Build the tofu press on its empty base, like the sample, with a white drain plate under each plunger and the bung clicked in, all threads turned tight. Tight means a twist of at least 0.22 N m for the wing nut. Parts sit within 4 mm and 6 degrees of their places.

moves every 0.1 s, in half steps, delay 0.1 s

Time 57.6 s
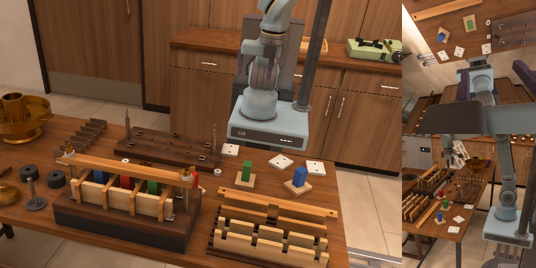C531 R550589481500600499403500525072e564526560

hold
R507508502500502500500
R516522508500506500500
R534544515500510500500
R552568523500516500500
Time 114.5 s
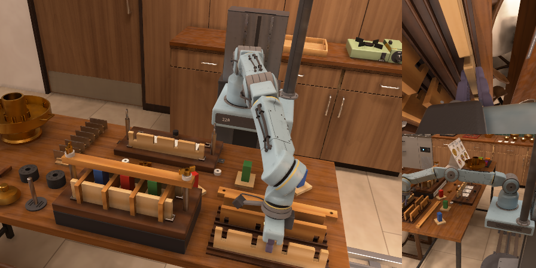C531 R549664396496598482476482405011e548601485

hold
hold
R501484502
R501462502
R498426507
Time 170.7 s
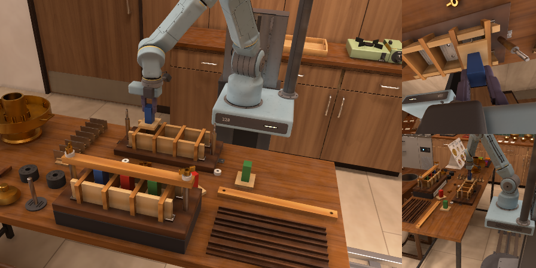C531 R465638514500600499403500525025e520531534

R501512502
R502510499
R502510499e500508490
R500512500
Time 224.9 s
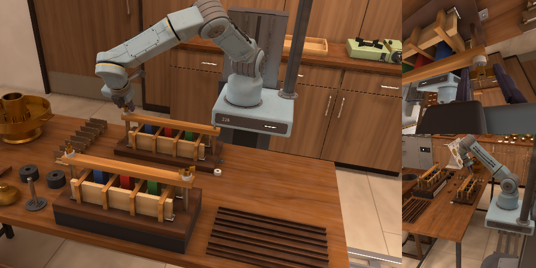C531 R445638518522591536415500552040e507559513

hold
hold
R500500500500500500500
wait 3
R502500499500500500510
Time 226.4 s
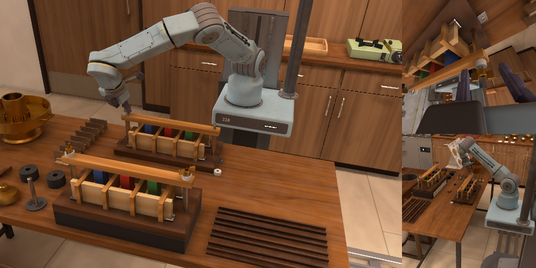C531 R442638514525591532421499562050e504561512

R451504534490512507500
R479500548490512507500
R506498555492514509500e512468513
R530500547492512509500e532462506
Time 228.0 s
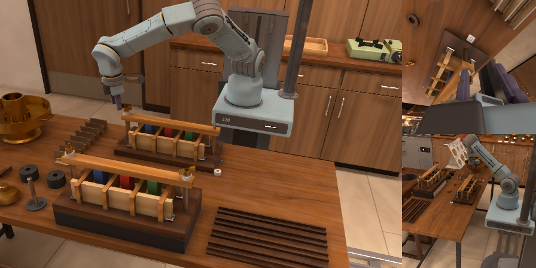C531 R434638522507600504450500587043e505556516

R547498530496512511500
R556498505496512508500
R550500477496512505500
R530500457498512504500
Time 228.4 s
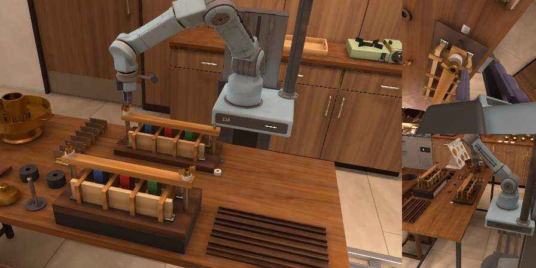C531 R444638526501600500458500591043e513549517

R503502448501512502500
R477502452500512500500
R453502468500512500500
R445502494500512500500e460534493
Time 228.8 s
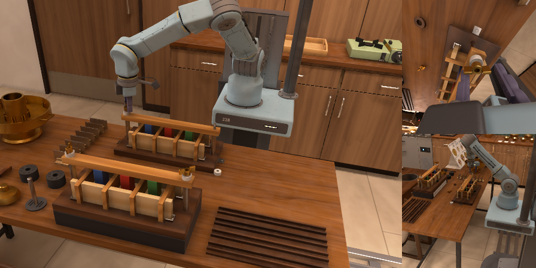C531 R443638517499600500467500594043e517551513

R451502522499512498500e460524503
R468500541499512498500
R497500552500512500500
R523500550501512502500
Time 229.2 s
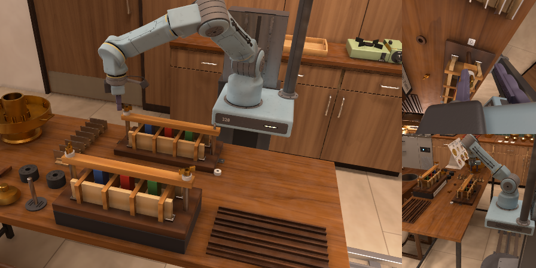C531 R434639521500600500476500597043e509556513

R547498532501512502500
R556498508500512500500
R552500479500512500500
R534500459500512500500
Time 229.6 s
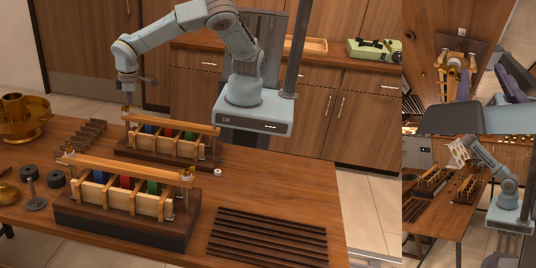C531 R444639527499600500485500599043e514551514

R508502447500512500500e520522473
R480502453500512500500e498532477
R456502468500512500500e473534488
R447502492499512498500e457528500
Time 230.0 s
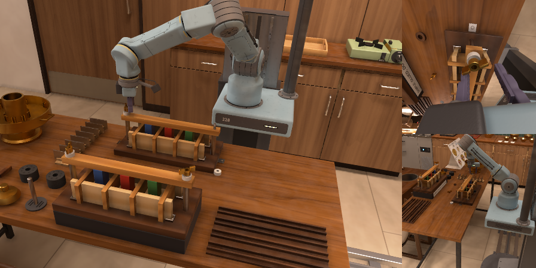C531 R444639517499600500494500600043e519555509

R449502518499512498500
R464500539500512500500
R490500553500512500500
R517498550500512500500
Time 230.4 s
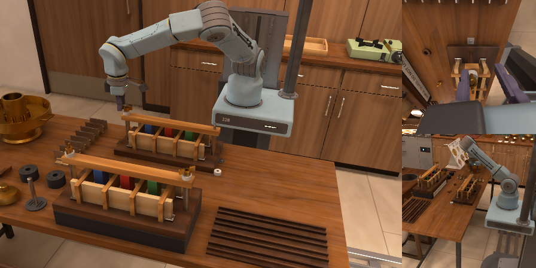C531 R435639521500600500503500600043e511559510

R542498533501512502500
R556500508500512500500
R556500481500512500500e550494480
R540500463500512500500e545508474
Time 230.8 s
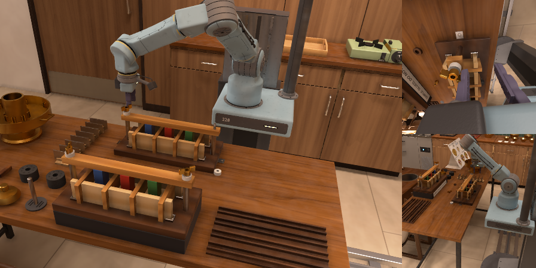C531 R444639527500600499513501599043e515555511

R513502448500510500500
R484502452500508500500
R459502466
R447502490
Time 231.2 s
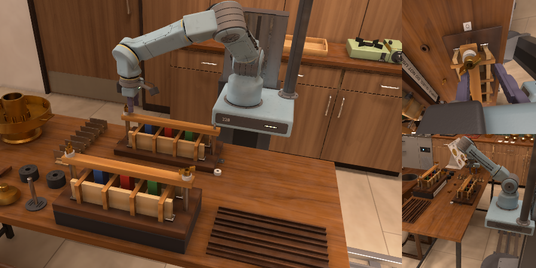C531 R445639517499600500520500598043e521558506

R448502517
R459500538
R484500552
R513500550e500486510
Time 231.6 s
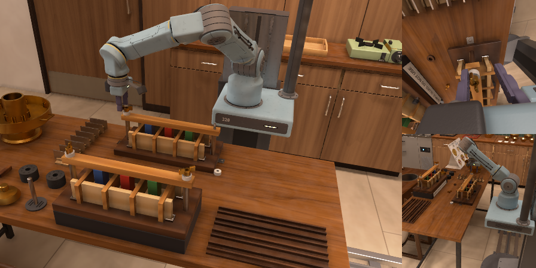C531 R435639521499600499520501598043e511561509

R540500537
R552498513
R554498485
R541500464
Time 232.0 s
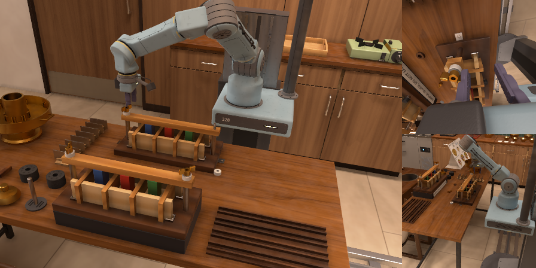C531 R443639527499600499520501598043e515556510

R517502450
R488502451
R464502469e477526492
R457502490500500500487
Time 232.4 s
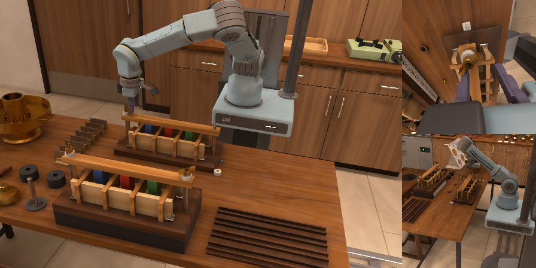C531 R445639517499600500520500598043e521557507

R472500503
R490500507
R499500506
hold
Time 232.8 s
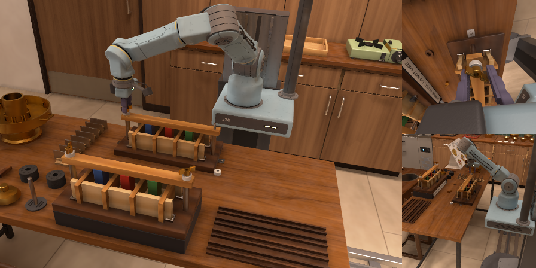C531 R440640517499600500520501598030e516560507

hold
R501500504500500500478
hold
hold
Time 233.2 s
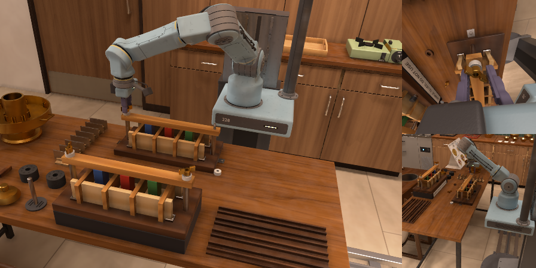C531 R440640517499600499519501598025e516560507

hold
hold
hold
hold
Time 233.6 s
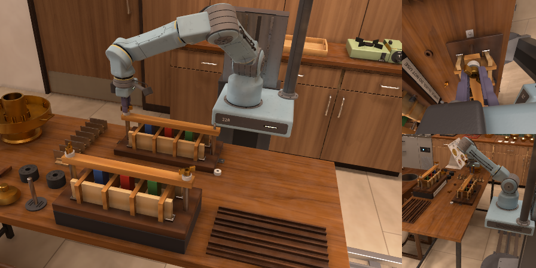C531 R440640518499600499520501598016e516560507

hold
R499500498500516500500
R498500497500532500500
R496500498500538500500
R496500498500538500500
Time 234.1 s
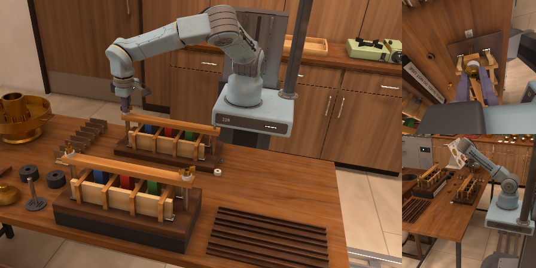C531 R440640518499600500531501595016e516561506

R497500500500540500500
R497500500500540500500e502524483
R497500500500540500500
R497500500500540500500
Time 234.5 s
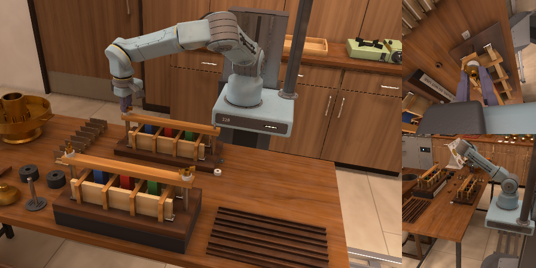C531 R440640518499600500556501583016e517565503

R497500500500540500500
R497500500500540500500
R500500500500500500500
hold
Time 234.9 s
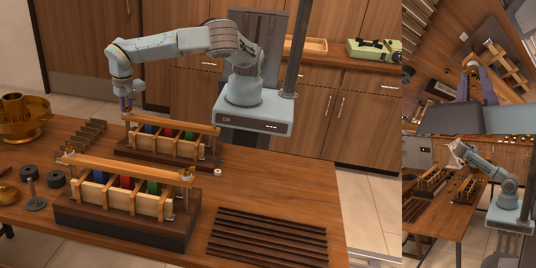C531 R439640519499600500576500565016e517569501

hold
hold
hold
R500500500500500500514
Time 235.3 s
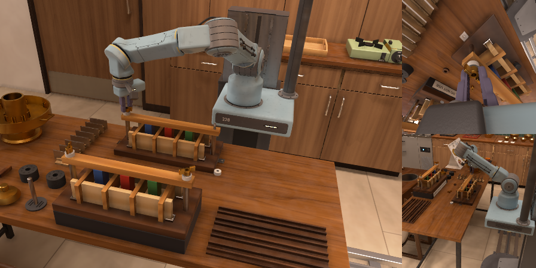C531 R439640519499600500572501570016e517568502

hold
hold
hold
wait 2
R500484500
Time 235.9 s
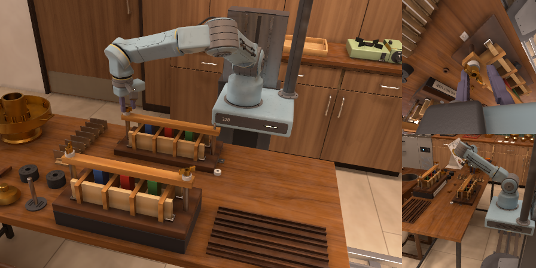C531 R439640519499600500572501570030e517568502

R499464498
R503442498
R510432493e521466512
R519450488501498502500
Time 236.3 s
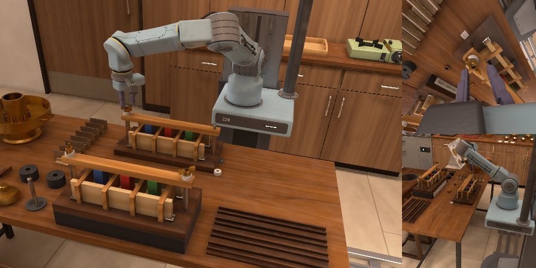C531 R439632518499600500572501570030e518563504

R530474483
R552486473503496500500
R574490462504494502500
R597494450502492503500
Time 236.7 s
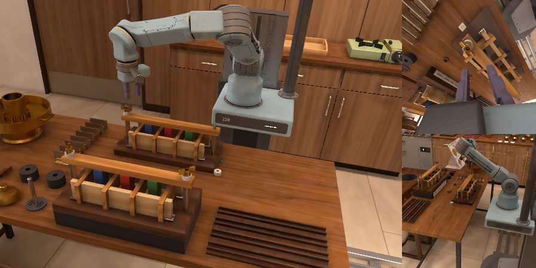C531 R446625515499600501570501571030e527559503

R608498444502490503503e616498485
R615500444502490503500e623504488
R612500443504492505500e621508494
R612504443504492505500e618512501
